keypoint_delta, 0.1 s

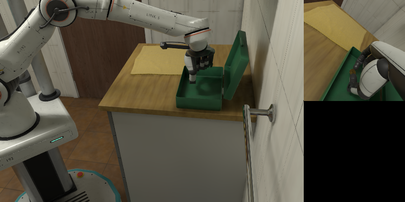R 122 575 953, 0 100 0, 20 0 98, 6, tips 24 46 155, 25 84 157, 9 63 92, -15 59 82, -31 59 74. Camera 620, -5 57 82, 100 9 0

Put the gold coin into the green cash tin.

R501527500504500505501500493t501503498i501496498m500500500r500500500l501500500
